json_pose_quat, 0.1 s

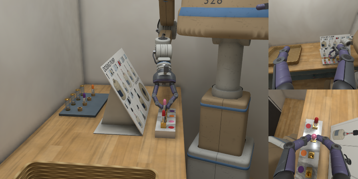R 227 -195 955, 56 25 -79, 42 -91 0, 9, tips 0 -12 145, 0 13 146. L 310 132 1329, 29 -95 -15, -96 -29 -3, 126, tips 0 75 146, 0 -74 147. Base. Camera 1201 169 1354, -85 -43 -30, -45 89 -1
{"right": {"position": [0.227, -0.195, 0.955], "rotation": [0.069, -0.924, -0.201, -0.317], "gripper": 0.009, "thumb": [0.000, -0.012, 0.145], "index": [0.000, 0.013, 0.146]}, "left": {"position": [0.310, 0.132, 1.329], "rotation": [0.380, 0.601, -0.461, 0.531], "gripper": 0.126, "thumb": [0.000, 0.075, 0.146], "index": [0.000, -0.074, 0.147]}, "base": [0.000, 0.000, 0.000]}

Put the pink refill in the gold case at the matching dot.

{"right": {"position": [0.227, -0.197, 0.955], "gripper": 0.000, "thumb": [0.000, 0.009, 0.134], "index": [0.000, -0.019, 0.128]}, "left": {"rotation": [0.379, 0.601, -0.461, 0.531]}}
